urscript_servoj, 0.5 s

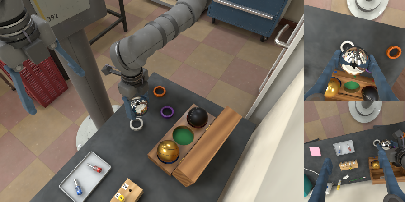R joints 113 49 -86 120 -110 125 -157, 400 -192 341, 0 0 -100, -13 99 0, 124. L joints 79 20 -90 107 -136 109 -114, 436 3 91, 1 0 -100, -22 97 0, 69. Camera 793 -229 724, -44 37 -82, 68 73 -4
servoj([1.9671, 0.8555, -1.5035, 2.1004, -1.9160, 2.1744, -2.7437]) # right
rq_move(0) # right
servoj([1.3819, 0.3413, -1.5720, 1.8706, -2.3765, 1.8955, -1.9935]) # left
rq_move(112) # left

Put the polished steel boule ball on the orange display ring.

servoj([1.3821, 0.6868, -1.5776, 2.1627, -2.3666, 1.8794, -2.0371]) # left
rq_move(132) # left
